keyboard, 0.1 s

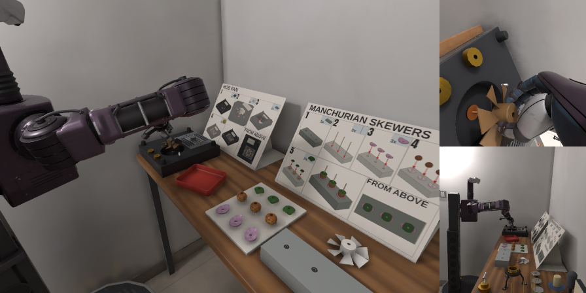R -230 396 881, 40 88 25, -54 0 84, 24, tips 12 20 104, 20 57 105, 6 58 105, -8 35 48, -18 34 43. Base. Camera 491, -2 44 90, 100 5 0

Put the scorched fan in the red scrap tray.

> x14
